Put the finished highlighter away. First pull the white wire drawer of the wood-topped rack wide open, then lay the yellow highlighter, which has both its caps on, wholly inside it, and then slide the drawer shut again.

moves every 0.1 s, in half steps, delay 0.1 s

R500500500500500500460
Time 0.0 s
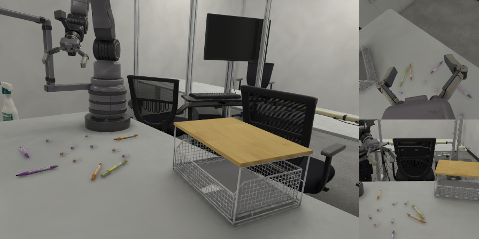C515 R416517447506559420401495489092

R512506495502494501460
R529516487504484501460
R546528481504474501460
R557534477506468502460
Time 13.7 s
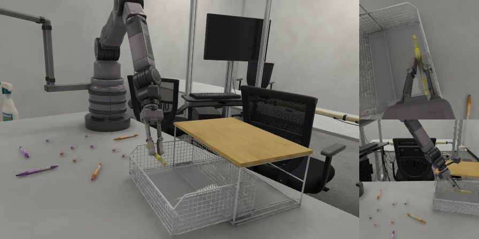C515 R488563406521578441412490455010

R561544473501464498500
R552546478501464498500
R541550485500468500500
R525552492500480500500
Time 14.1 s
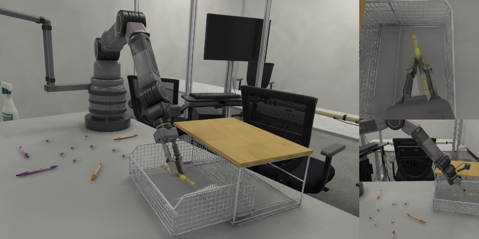C515 R501573400537579450427491432010

R511552496
R501542498
R500530500
R500514500
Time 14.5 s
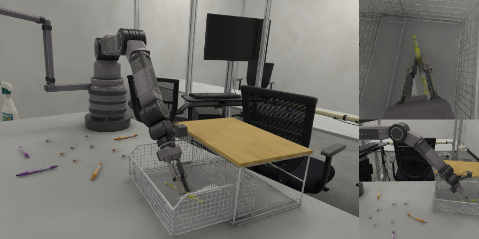C515 R504584399541578454434491426010

hold
hold
R500500500500500500514
hold
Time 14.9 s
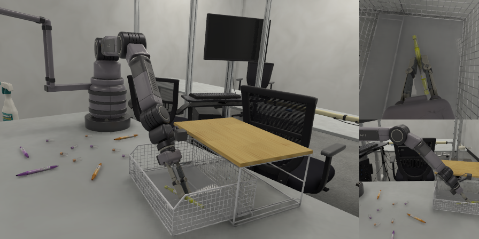C515 R504586399541578454433491426010

hold
hold
hold
hold
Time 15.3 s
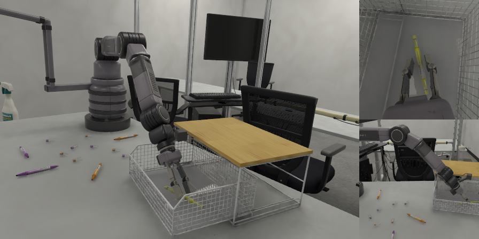C515 R504586399541578454433491426024

R500496500
R500480500
R498460499500498500500
R488446493501494498500
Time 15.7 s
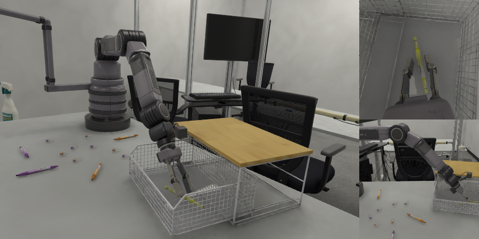C515 R504583399541578454434491426024

R476440485502488494476
R458438476502480491500
R440438469502474488500
R424452469500472487500
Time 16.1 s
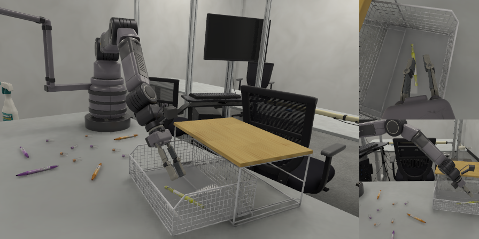C515 R498569395550576460442495419014

R417472475500474487500
R414496481499476489500
R419518488499476489500
R436542499499476492500
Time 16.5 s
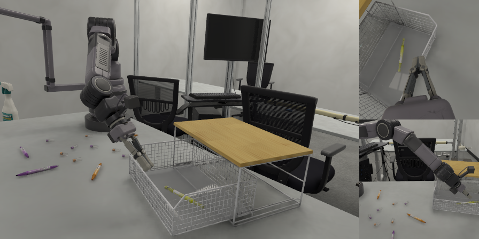C515 R480565390564571471459500409000

R457554508498478493500
R478556511498484496500
R494546508498490499500
R501528506
